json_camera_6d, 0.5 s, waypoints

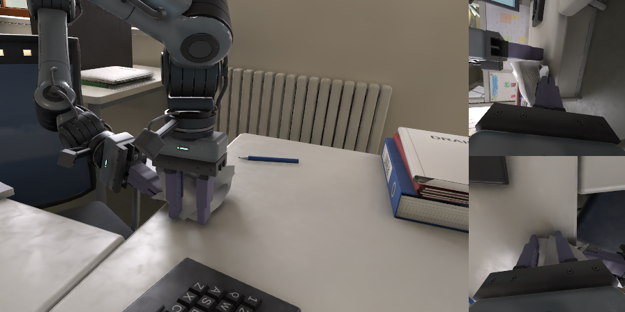R -67 82 531, -6 93 36, -96 -15 24, 35. L -129 59 606, 79 49 -37, -29 83 47, 2. Base. Camera 291, 7 -93 -36
{"right": {"position": [-0.067, 0.082, 0.531], "rotation": [-0.280, 0.328, -0.902, -0.958, -0.150, 0.243], "gripper": 0.035}, "left": {"position": [-0.129, 0.059, 0.606], "rotation": [-0.538, 0.265, -0.800, -0.294, 0.831, 0.473], "gripper": 0.002}, "base": [0.000, 0.000, 0.000]}

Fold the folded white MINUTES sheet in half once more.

{"right": {"position": [-0.080, 0.073, 0.554], "rotation": [-0.413, 0.304, -0.858, -0.909, -0.199, 0.367], "gripper": 0.035}, "left": {"position": [-0.124, 0.052, 0.636], "rotation": [-0.650, 0.233, -0.723, -0.283, 0.809, 0.515], "gripper": 0.000}, "base": [0.000, 0.000, 0.000]}
